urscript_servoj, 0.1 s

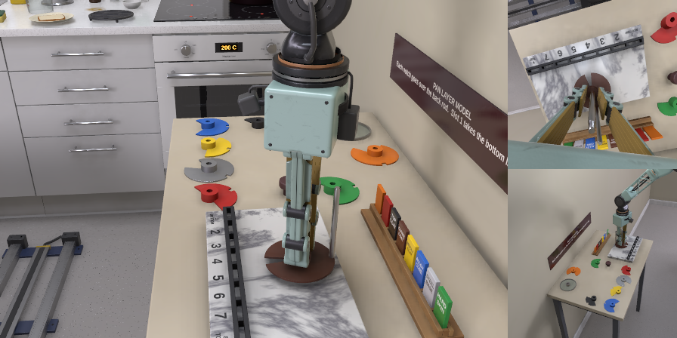R joints 13 46 90 0 44 7, 866 -188 942, -1 0 -100, 32 95 0, 29. Torso joints 145. Base. Camera 779 -788 1377, 3 88 -47, 100 -4 0
servoj([0.2198, 0.8076, 1.5716, -0.0054, 0.7669, 0.1143])
rq_move(214)
set_torso([0.145])
set_base([0.000, 0.000, 0.0000])

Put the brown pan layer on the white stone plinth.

servoj([0.2188, 0.8124, 1.5809, -0.0059, 0.7486, 0.1157])
rq_move(229)
